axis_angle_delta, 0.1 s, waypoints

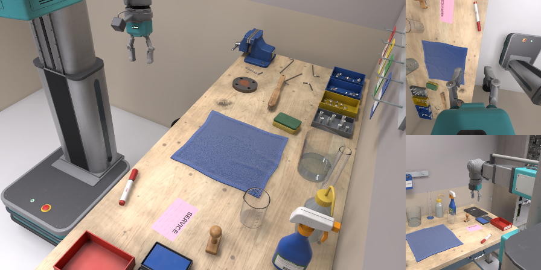R 131 660 362, 18 13 -98, 17 -98 -10, 40. Camera 752 1133 767, -69 -31 -65, -45 89 7

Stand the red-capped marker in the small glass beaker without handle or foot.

position: 6.1 0.9 0.7; rotation: 0.22 -0.79 0.58 8.7
